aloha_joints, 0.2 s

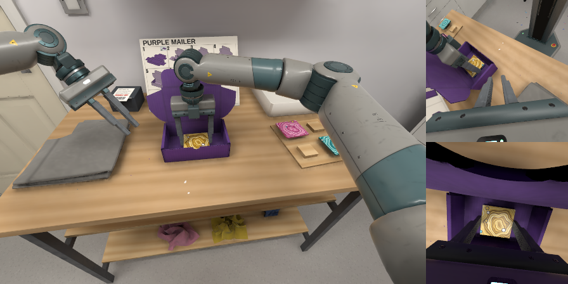R joints 93 18 -88 90 -87 93 -106, 626 -28 29, 0 0 -100, -3 -100 0, 89. L joints 109 43 -106 89 -42 77 -97, 598 164 129, -23 -53 -81, -73 65 -22, 25. Torso joints 530. Base. Camera 139 -12 461, 73 -12 -68, -16 -99 0
[1.910, 0.756, -1.850, 1.556, -0.733, 1.336, -1.689, 0.19, 1.627, 0.310, -1.533, 1.570, -1.523, 1.625, -1.844, 0.69, 0.530, 0.000, 0.000, 0.000]

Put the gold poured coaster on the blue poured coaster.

[1.910, 0.756, -1.850, 1.557, -0.733, 1.336, -1.689, 0.19, 1.619, 0.311, -1.537, 1.572, -1.532, 1.617, -1.844, 0.62, 0.530, 0.000, 0.000, 0.000]
